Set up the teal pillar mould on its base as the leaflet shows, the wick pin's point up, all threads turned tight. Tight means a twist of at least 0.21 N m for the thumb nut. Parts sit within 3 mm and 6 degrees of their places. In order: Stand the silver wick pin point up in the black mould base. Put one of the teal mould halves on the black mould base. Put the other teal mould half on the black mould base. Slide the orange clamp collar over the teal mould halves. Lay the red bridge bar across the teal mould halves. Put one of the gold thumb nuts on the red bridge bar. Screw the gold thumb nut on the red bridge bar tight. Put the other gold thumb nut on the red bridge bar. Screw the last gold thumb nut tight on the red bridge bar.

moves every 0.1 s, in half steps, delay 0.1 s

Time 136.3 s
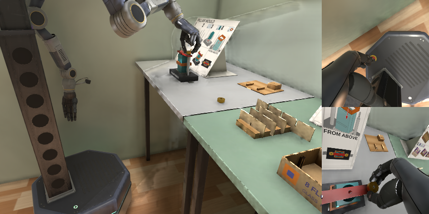C526 R536543488500600501591501459019t516529624i524563625m506564624r490542556l478541551e478508429 L383637501526569432540428443096t515512623i521394624m504394625r487393622l472396602e361511495

R498498499500546500500t502512497i499495499m500494498
R496498498500516500500t502509498i499496499m500495499
R496498498m500495498
Rt502508498
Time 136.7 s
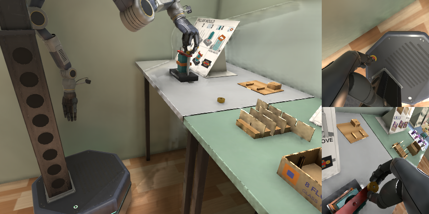C526 R536543489500600500570500428020t515530624i524564625m506565625r490543556l478542551e483505438 L383637501526569432540428443096t515512623i521394624m504394625r487393622l472396602e361511495

Rt501506499i499497499m500497499
R498498499500508500500t500502500i500499500m500499500
R498498499500512500500t500499500i500501500m500501500
R496500498500492500500t500498500i500502500m500502500
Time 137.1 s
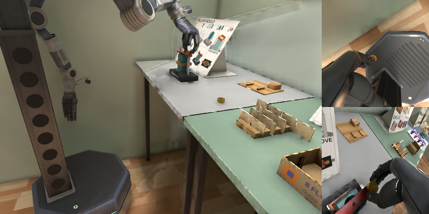C526 R536543488500600500568500427021t516529625i524564625m506565625r490543556l478542551e483504439 L383637501526569432540428443096t515512623i521394624m504394625r487393622l472396602e361511495

R496500498500466500500t500497500i500503500m500503500
R497500496500434500500t500496500i500504500m500504500
R497500496500406500500t500495500i500506500m500505500r500500503l500499501e461526422
R496500498500394500500r500499504l501498505
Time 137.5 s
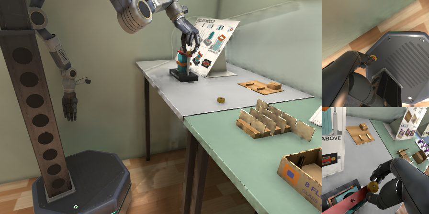C526 R536543488500600500584500446027t516526625i524568626m506569625r490543556l478542551e480507433 L383637501526569432540428443096t515512623i521394624m504394625r487393622l472396602e361511495

R496500498500392500500r500496505l500499504e448518423
R498498499500390500500r500498505l500500505
R498498499502390501500r500500504l501499504e482492434
R498498499502394501500r500501503l501499504
